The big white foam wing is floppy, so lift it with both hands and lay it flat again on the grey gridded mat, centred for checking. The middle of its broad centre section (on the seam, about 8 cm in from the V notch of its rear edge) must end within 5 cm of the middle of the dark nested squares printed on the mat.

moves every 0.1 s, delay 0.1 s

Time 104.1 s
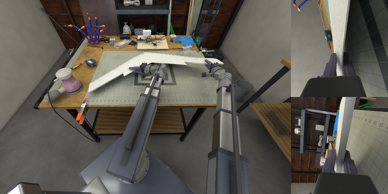C551 R613627437495520598512597481015e607614352 L474634423415531543526595483011e520614373

R501482503508501503500 L502490504503503503500
R501478503510501502500 L502489504504503503500
R501477501510500501500 L503490502505503502500
R501479497509500501500 L503493499505502500500
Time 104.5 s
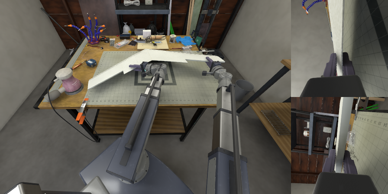C551 R613620438495509599509599491015e607614352 L475629425415524547521597488011e520614372

R502484492507500500500 L504496495504502499500
R504489488 L505498490
R505493484503500500500 L507499486
R507495480 L509500482
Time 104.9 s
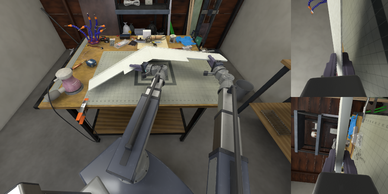C551 R615617434496504600509600497015e608614348 L477628422415522549521597492011e521614368

R508496478 L509501480
R508496476 L509501478499501499500
R508497475501501500500 L510501478
R508497474 L510501477
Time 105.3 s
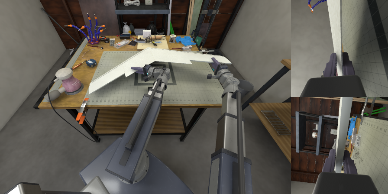C551 R618617425496504600509600497015e610614340 L480628414416522549521597492011e523614360

R508497476 L509500478499501499500
R507497479 L508500480
R506500482500500501500 L507501483498501500500
R505503485498500501500 L506502486497501500500
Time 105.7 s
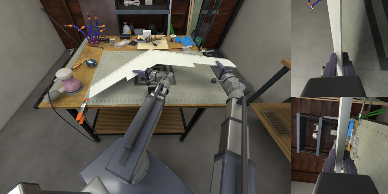C551 R621617417497504600509600496015e612614332 L483628406416522549521597491011e525614353

R503507489497500501500 L504503489495501500500
R501511492495500502500 L502505490493501501500
R500515494493500502500 L501505491491501501500
R500517496492500502500 L501506493490501502500
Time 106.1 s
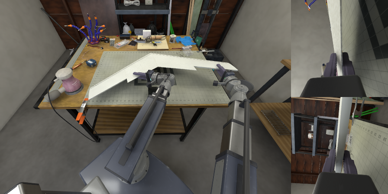C551 R622622413497512599507599488015e612614329 L484630402416525548519597483011e525614350

R499517497492500502500 L501506495490501501500
R499515497493500502500 L500505495491501501500
R499510498495500502500 L500504496494501501500
R499506498497500502500 L501503497496501500500
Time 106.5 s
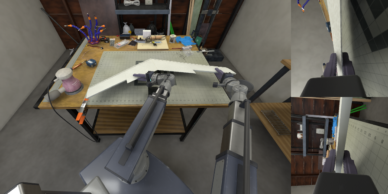C551 R622628412497521598505598479015e612614329 L483631401415527545516595474011e525614350

L501502499497501500500
R499500499
hold
hold
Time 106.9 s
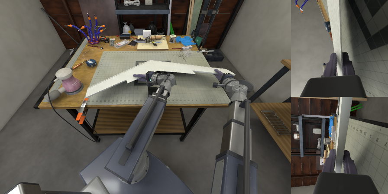C551 R622629412497524597504597476015e612614329 L483632400415528545516594471011e525614350

L501501499499501499523
L502501499
R500497500501500499500
R500496500502500499500 L503501499
R500495500502499498500 L504501498
R500495499502499497500 L505500496
R500495499502499497500 L510499494
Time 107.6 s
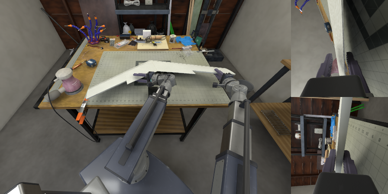C551 R622628412496522597505597478015e612614329 L484632400415529545516594470032e526614349

R500495499502499497500 L515499491
R501495499502499497500 L520499489
R501495499502499497500 L521499488
R500495499502500496500 L521498489501500501500
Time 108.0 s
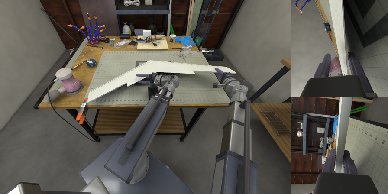C551 R622626412496519598510598482015e612614328 L491632396416529545516594470034e532614346

R500494499502500497500 L518496490
R501495499502500497500 L512492493502499503500
R501496500 L507488496502499505500
L503485498503500506500
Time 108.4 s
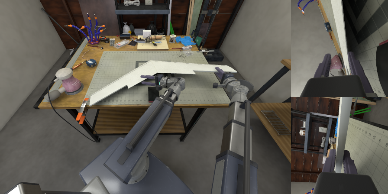C551 R622624411496516599514598485015e612614328 L497630393415526545514595472034e536614344

L501485499503500506500
L500489499503500504500
L500494500501500502500
hold
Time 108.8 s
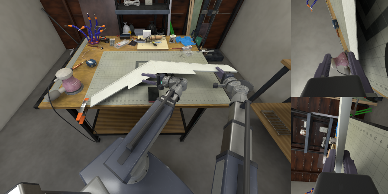C551 R622624412496516599514598485015e612614328 L498626393413519546508597475034e537614344

hold
hold
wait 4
R500505500498501501540 L500499500500500500540
R500509501495501502540 L500499500500500500540
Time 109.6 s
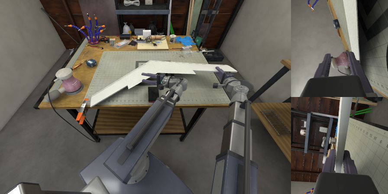C551 R622625412496517599514598484015e612614328 L498626393413518546507597475034e537614344

R500512501494501503540 L500499499500500500540
R500512501494501503540 L500499499500500500540
R500512501494501503540 L500499499500500500534
R500512501494501503540
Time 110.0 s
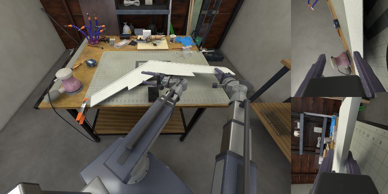C551 R622629412497523597510597477027e612614329 L498626393413518546507597475060e537614344

R500512501494501504540
R500512501494501504540
R499511500494501503500
R497510499495501503500
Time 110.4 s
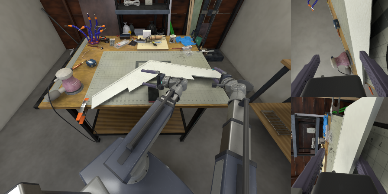C551 R622634413497531595505595469063e612614331 L498626393413518546507597475080e537614344

R490507497496501502500
R483505495497501501500
R475502493
R471500491
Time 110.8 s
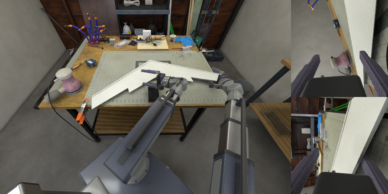C551 R616637411497536593502593464080e607614330 L498626393413518546507597475080e537614344

R470499490
R472499488
R475499485
R478499484
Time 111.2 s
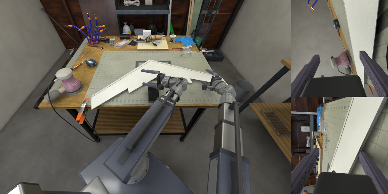C551 R605637407497536593502593464080e596614325 L498626393413518546507597475080e537614344

R487499488
hold
hold
R500500500
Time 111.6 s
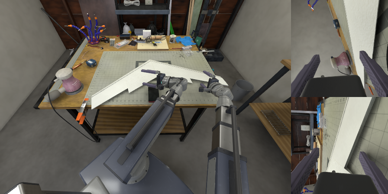C551 R601637404497536593502593464080e593614322 L498626393413518546507597475080e537614344

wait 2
R500497500 L500497500
R500492500e500494500 L500492500e500494500
R500485499e500486500 L500485500e500486500
R500477499e500480499 L501477499e500480499
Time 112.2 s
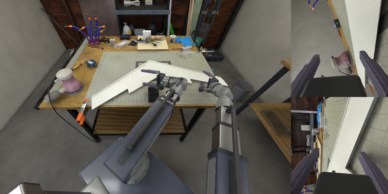C551 R601637404497536593502593464080e593614322 L497626393413518546507597475080e537614344

R500471499e500476499 L501471499e501476499
R501467500e501475498 L500467499e501475499
R501469500e501476499 L500469500e500476500
R500471500e500476499 L500471500e500476500
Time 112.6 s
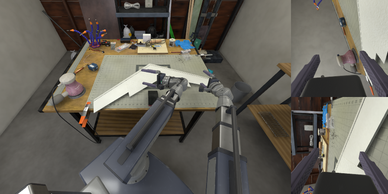C551 R601636404497534594502594466080e594614322 L498625393413517546506597476080e538614344

R500472499e500476499 L500472500e500476500
R500473499e500476500 L500473499e500476499
R500472499e500476500 L500473499e500476499
R500473500e500476500 L500473499e500476499
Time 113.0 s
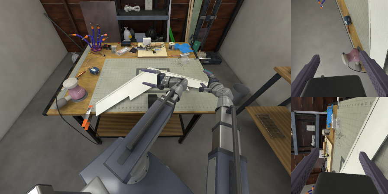C551 R601636404497534594502594466080e593614322 L498625393413517546506597476080e538614344

R500476500e500476501 L500476500e499476500
R500483500e500481502 L500483500e499481500
hold
hold
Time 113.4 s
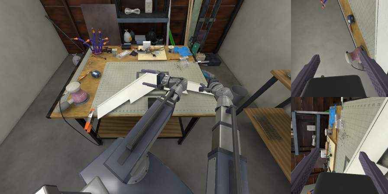C551 R601637404497536593502593464080e593615322 L498626393413518546507597475080e537615344

hold
hold
hold
hold
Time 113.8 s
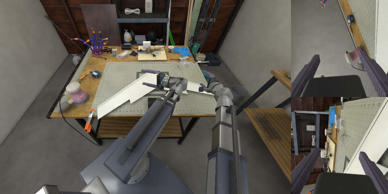C551 R601637404497536593502593464080e593614322 L498626393413518546507597475080e537614344

hold
hold
hold
hold
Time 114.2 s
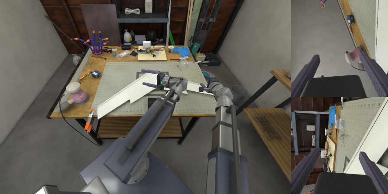C551 R601637404497536593502593464080e593614322 L498626393413518546507597475080e537614344

hold
